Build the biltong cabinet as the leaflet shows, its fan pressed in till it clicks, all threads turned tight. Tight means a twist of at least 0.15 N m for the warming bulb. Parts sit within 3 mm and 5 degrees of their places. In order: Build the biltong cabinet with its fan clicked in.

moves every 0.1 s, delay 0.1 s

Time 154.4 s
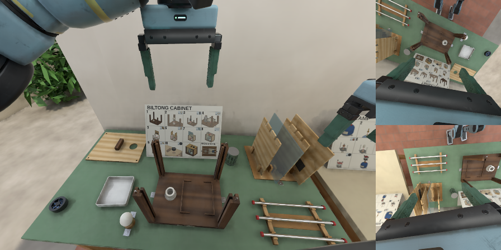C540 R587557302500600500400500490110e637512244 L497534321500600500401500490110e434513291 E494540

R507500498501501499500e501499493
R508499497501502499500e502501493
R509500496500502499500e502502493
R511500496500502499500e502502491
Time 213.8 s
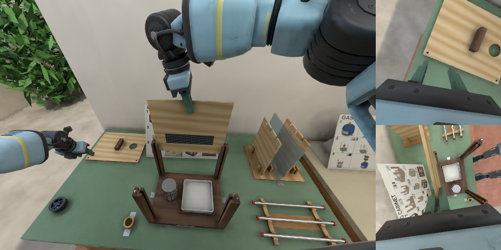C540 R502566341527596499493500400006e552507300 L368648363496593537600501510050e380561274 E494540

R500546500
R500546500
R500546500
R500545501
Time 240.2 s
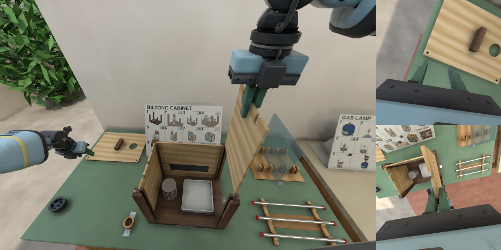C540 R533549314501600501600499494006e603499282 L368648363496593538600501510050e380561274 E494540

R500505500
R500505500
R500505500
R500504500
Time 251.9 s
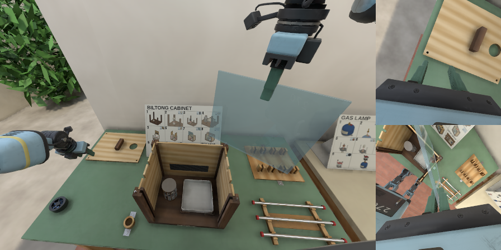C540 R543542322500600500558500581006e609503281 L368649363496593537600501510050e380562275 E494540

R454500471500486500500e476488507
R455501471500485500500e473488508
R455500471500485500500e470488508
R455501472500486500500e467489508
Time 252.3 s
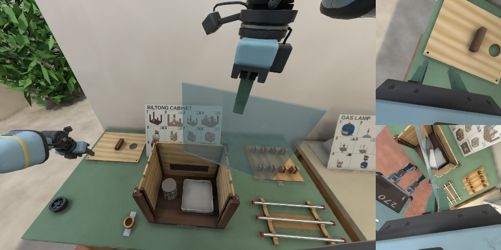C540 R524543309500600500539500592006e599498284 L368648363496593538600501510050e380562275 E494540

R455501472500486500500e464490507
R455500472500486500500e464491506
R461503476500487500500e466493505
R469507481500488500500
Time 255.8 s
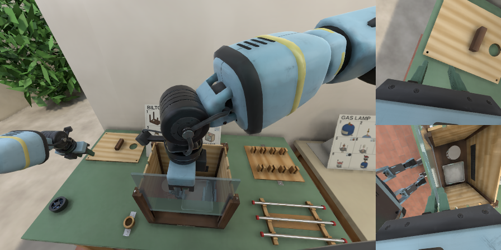C540 R498590292500600500506500600006e571507300 L368648363496593537600501509050e380561275 E494540

R499541502e488519510
R500536502e489517508
R500527502e489512505
R499517502
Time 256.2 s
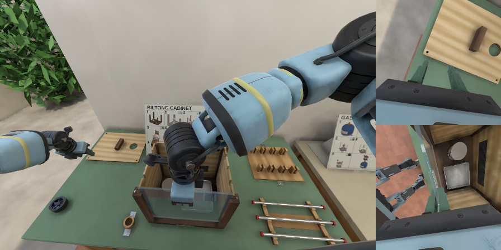C540 R498608292500600500506500600006e565516305 L368648363496593538600501510050e380561275 E494540

R499511502
R499507502
R499504502
hold
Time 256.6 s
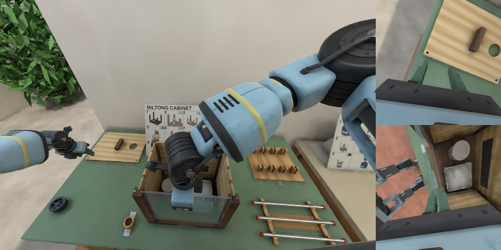C540 R498612292500600500506500600006e564518306 L368648363496593538600501510050e380561275 E494540

hold
hold
R500499501500500500500
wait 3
R500499500
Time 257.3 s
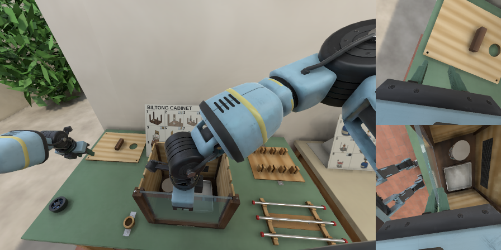C540 R498612292500600500506500600006e564518306 L368648363496593538600501510050e380561275 E494540

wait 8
R500500500500500500516
R500501501501500500500
R500502502
hold
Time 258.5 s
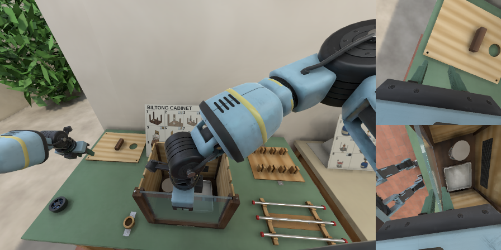C540 R498612292500600500506500600022e564518306 L368648363496593538600501510050e380561274 E494540

hold
hold
R500490500
R500479500
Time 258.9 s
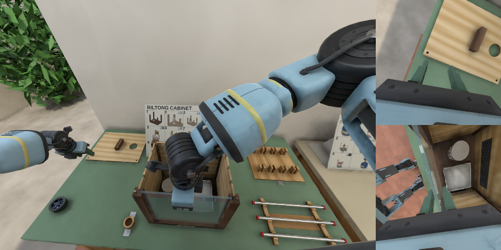C540 R498612292500600500506500600022e564518306 L368648363496593538600501510050e380561274 E494540

R500471499
R502468500500500500512
R511468504
R524472509
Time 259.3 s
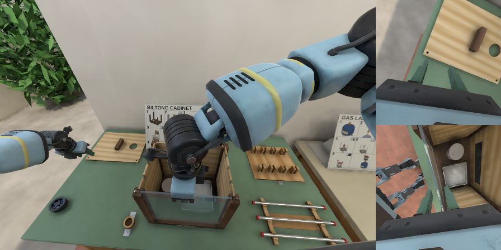C540 R499599293500600501506499600034e568513303 L368648363496593538600501510050e380561275 E494540

R538486514e541495490
R548500518e549502489
R552506519e551507487
R553507519
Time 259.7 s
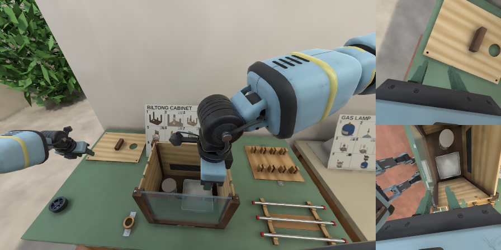C540 R516594299500600501506499600034e585510299 L368648363496593537600501510050e380561274 E494540

R553507519500500499500
R552508519
R552508519e542514477
R552507518e540514474
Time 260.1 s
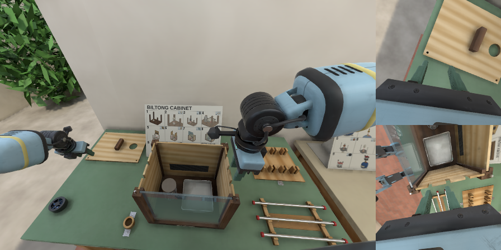C540 R539597307500600500506500600034e608517291 L368648363496593538600501510050e380561274 E494540

R553506512e541521471
R553509505500501499500e541529469
R549520500e534534470
R543533497e527534474
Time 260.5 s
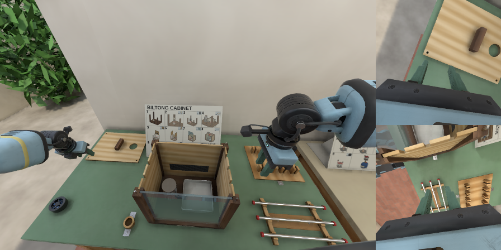C540 R561601312500600500507500600034e626526278 L368648363496593538600501510050e380561274 E494540

R539540496e522534475
R537542495500500499500e519533475
R537540495
R538541495
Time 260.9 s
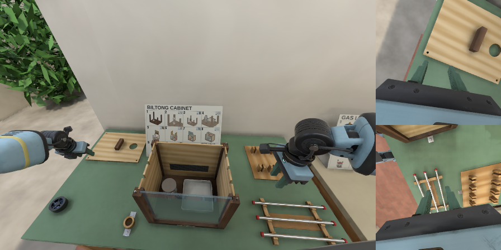C540 R578618310500600500507500600034e637541267 L368648363496593538600501510050e380562275 E494540

R538542495500500499500
R537541496
R537540496e507516481
R536540496
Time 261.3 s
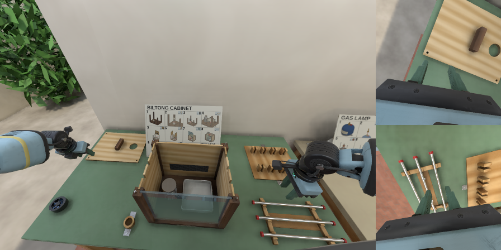C540 R594637309501600500507500600034e641549258 L368648363496593538600501510050e380562275 E494540

R532538496
R524533497
R514526498
R505518500
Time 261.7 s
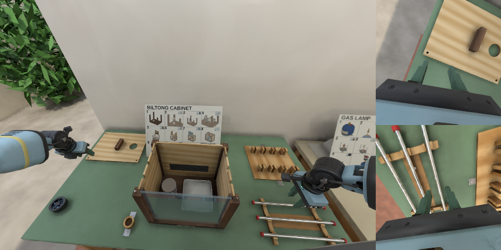C540 R606652307501600500507500600034e642553254 L368648363496593538600501510050e380561274 E494540

R501509500
hold
hold
hold
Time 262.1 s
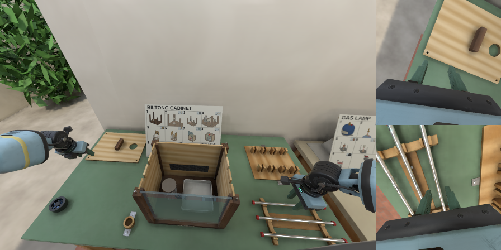C540 R607656307501600500507500600034e642554256 L368648363496593538600501510050e380561275 E494540

R497507501
R495515501500499500500
R496518501
R498516501
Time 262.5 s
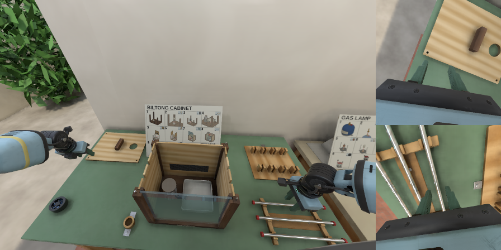C540 R605660307501600500506500600034e641555258 L368648363496593537600501510050e380561275 E494540

R500509500
hold
R500500500
R500500500500500500466
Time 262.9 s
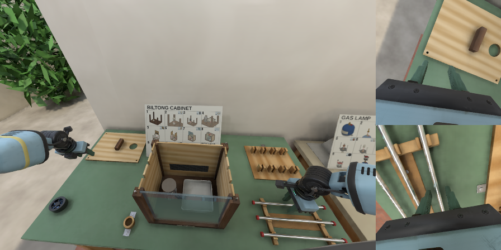C540 R605663307500600500506500600034e640557261 L368648363496593538600501510050e380561275 E494540

R500501500
hold
hold
hold
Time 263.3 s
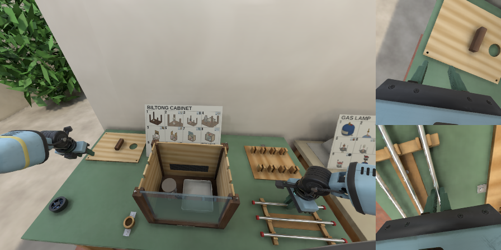C540 R605663307500600500506500600009e640557261 L368648363496593538600501510050e380561275 E494540

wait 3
R500491501
R499479501
R496466501
R493457500
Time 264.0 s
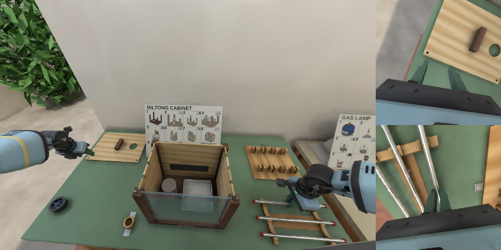C540 R605659307501600500506500600009e641555258 L368648363496593538600501510050e380561274 E494540

R487452502
R481450504
R478450505
R477451505499500501500
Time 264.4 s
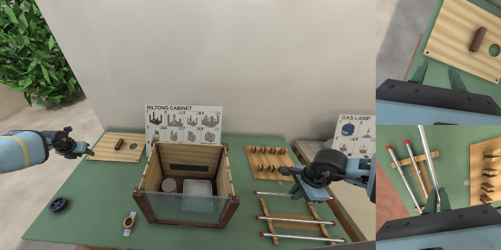C540 R600639308501600501506499600009e643552252 L368648363496593538600501510050e380561275 E494540

R477451504
R477451504
R476451505500500500500
R474452505e494486517
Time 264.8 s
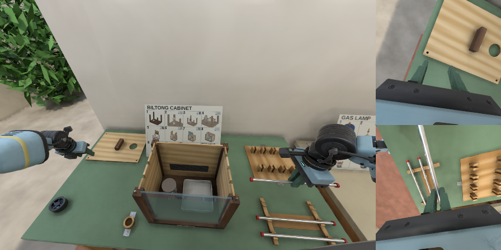C540 R590617310500600500506500600009e642548254 L368648363496593538600501510050e380561275 E494540

R469456506e490483524
R464461508e485481531
R457471509
R452480510500500501500
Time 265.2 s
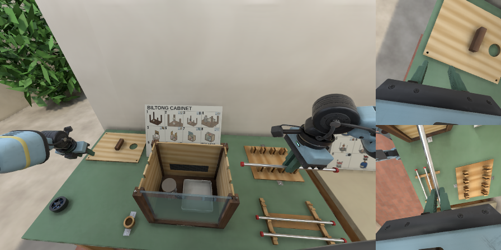C540 R577598313501600501506499600009e638542265 L368649363496593538600501510050e380562275 E494540

R449490511
R447496511e465488542
R446500511e462489540
R447501511e458490537
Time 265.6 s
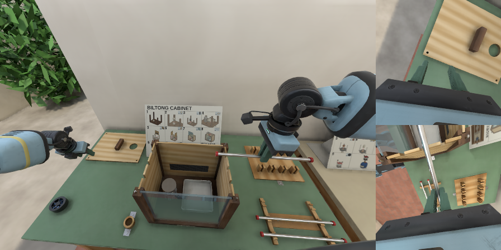C540 R555593317501600500506500600009e625536283 L368648363496593538600501510050e380561275 E494540

R447501511
R447502511
R447501511
R447501511
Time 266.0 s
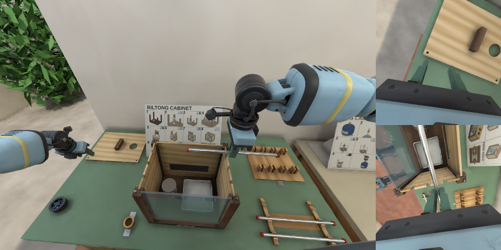C540 R532593322501600500506500600009e606533298 L368648363496593538600501510050e380561274 E494540

R447502511
R449502511e451498516
R456506509
R466511508
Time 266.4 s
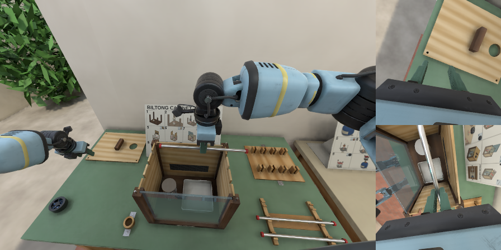C540 R507594327501600500506500600009e580532308 L368648363496593537600501510050e380561274 E494540

R481515505
R493514502
R499509500
R501503500
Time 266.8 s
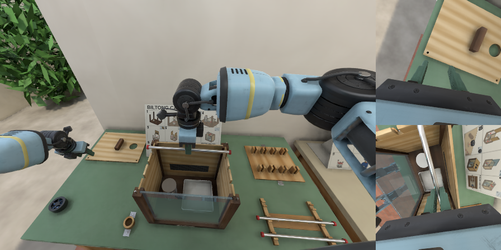C540 R500599328500600501506499600009e575535310 L368648363496593537600501510050e380561274 E494540

hold
hold
R500500500
R501502500500500499500
R501504500
